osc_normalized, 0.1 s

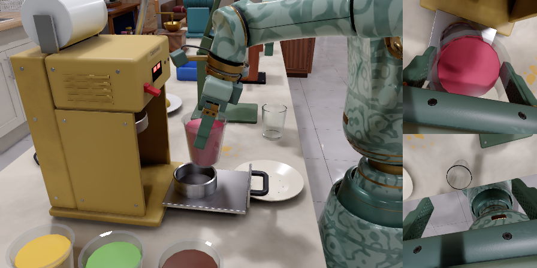R 407 64 255, 0 0 -100, 0 -100 0, 110. L 534 408 160, 30 1 -95, 8 -100 1, 88. Camera 433 1000 455, 15 -88 -45, -99 -16 -2

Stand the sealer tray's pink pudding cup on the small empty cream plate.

[0.000, 0.000, 0.000, 0.000, 0.000, 0.000, -1.00, -0.116, -0.056, 0.000, 0.003, 0.011, 0.100, -0.57]
